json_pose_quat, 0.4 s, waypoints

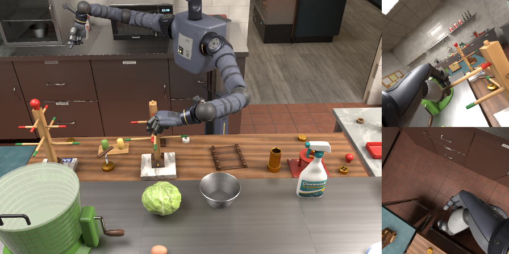R 572 -485 357, 69 35 -63, -30 -66 -69, 18, tips 15 23 124, 15 70 125, 7 43 74, -10 40 66, -21 39 59. L 619 485 323, 43 -39 -82, -68 46 -57, 6, tips 14 -36 125, 23 -57 125, 6 -57 126, -10 -42 59, -22 -41 53. Base. Camera 1162 1481 1127, -48 -66 -57, -80 60 -2
{"right": {"position": [0.572, -0.485, 0.357], "rotation": [0.304, -0.858, 0.281, -0.305], "gripper": 0.018, "thumb": [0.015, 0.023, 0.124], "index": [0.015, 0.070, 0.125], "middle": [0.007, 0.043, 0.074], "ring": [-0.010, 0.040, 0.066], "little": [-0.021, 0.039, 0.059]}, "left": {"position": [0.619, 0.485, 0.323], "rotation": [0.107, -0.437, 0.847, -0.283], "gripper": 0.006, "thumb": [0.014, -0.036, 0.125], "index": [0.023, -0.057, 0.125], "middle": [0.006, -0.057, 0.126], "ring": [-0.010, -0.042, 0.059], "little": [-0.022, -0.041, 0.053]}, "base": [0.000, 0.000, 0.000]}

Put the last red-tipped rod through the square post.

{"right": {"position": [0.573, -0.485, 0.356], "thumb": [0.015, 0.024, 0.124], "index": [0.015, 0.069, 0.125]}, "left": {"position": [0.590, 0.439, 0.321], "rotation": [0.106, -0.445, 0.843, -0.285], "gripper": 0.000, "thumb": [0.015, -0.043, 0.123], "index": [0.023, -0.055, 0.125], "middle": [0.007, -0.053, 0.124], "ring": [-0.011, -0.042, 0.059], "little": [-0.021, -0.041, 0.053]}}
